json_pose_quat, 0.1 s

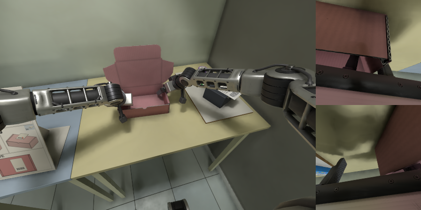R 652 -165 32, 58 23 -78, -34 94 2, 110. L 585 78 35, 58 0 -82, 6 100 4, 36. Base. Head -10 47. Camera 119 -14 501, 67 -12 -73, -18 -98 0
{"right": {"position": [0.652, -0.165, 0.032], "rotation": [0.327, -0.161, 0.929, 0.068], "gripper": 0.110}, "left": {"position": [0.585, 0.078, 0.035], "rotation": [0.302, 0.036, 0.953, 0.011], "gripper": 0.036}, "base": [0.000, 0.000, 0.000], "head": [-0.177, 0.821]}

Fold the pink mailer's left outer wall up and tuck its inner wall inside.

{"right": {"position": [0.622, -0.167, 0.068]}, "left": {"position": [0.579, 0.082, 0.070], "rotation": [0.303, 0.036, 0.952, 0.011]}, "head": [-0.178, 0.820]}
